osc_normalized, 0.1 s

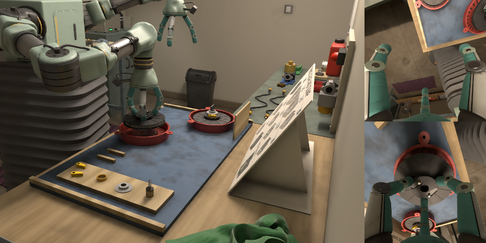R 462 -190 92, 0 0 -100, -25 97 0, 53, tips 0 -36 146, 30 15 146, -30 15 145. L 491 108 289, 0 0 -100, 0 -100 0, 142, tips 0 82 147, 71 -41 147, -71 -41 147. Base. Camera 767 -1119 452, -18 91 -37, 98 20 3

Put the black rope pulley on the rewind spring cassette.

[-0.001, -0.004, -0.001, 0.001, 0.001, -0.008, 0.47, 0.000, 0.000, 0.000, 0.000, 0.000, 0.000, 0.000, 0.000, 0.000, 0.000, 0.000, 0.000, 0.000, 0.000, 0.000, -1.00, 0.000, 0.000, 0.000, 0.000, 0.000, 0.000, 0.000, 0.000, 0.000, 0.000, 0.000, 0.000]
